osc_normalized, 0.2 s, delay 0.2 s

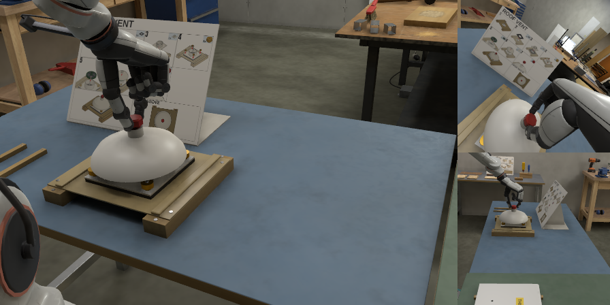R 573 225 161, 1 -1 -100, 100 4 0, 15, tips 16 40 176, 25 90 178, 10 64 99, -14 58 88, -31 58 80. Base. Camera -95 -347 526, 78 42 -47, 46 -89 -4

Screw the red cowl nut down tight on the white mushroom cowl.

[0.000, 0.000, 0.000, 0.000, 0.000, 0.000, 0.68, 0.001, -0.020, 0.000, 0.009, 0.024, 0.000, 0.000, 0.000, 0.000, 0.000, 0.000, 0.000, 0.000, 0.000, 0.000, 0.000, 0.000, 0.000]
